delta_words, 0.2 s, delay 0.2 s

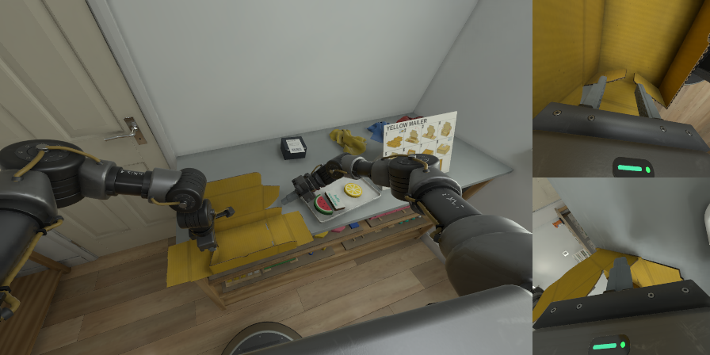R 77 641 476, -81 53 -26, 57 82 -9, 0. L -188 619 297, -4 99 13, 30 14 -94, 51. Base. Head -11 46. Camera 1514, 0 72 69, 100 0 0

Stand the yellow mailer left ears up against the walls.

R left 26 down 5 near 4 tipaway 0 L left 2 down 9 near 1 tipaway 0 open 1 B500500500
